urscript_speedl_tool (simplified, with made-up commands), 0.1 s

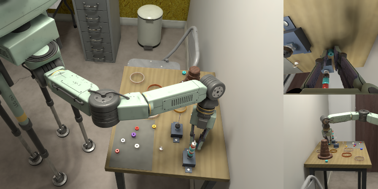R 218 852 475, -10 94 -33, 96 0 -29, 18. Base. Camera 875, 1 77 64, 100 -1 0

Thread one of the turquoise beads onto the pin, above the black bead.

speedl(in_tool([-0.028, 0.000, -0.075, 0.00, 0.00, 0.00]), a=5)
rq_move(226)
set_base([0.000, 0.000, 0.00])
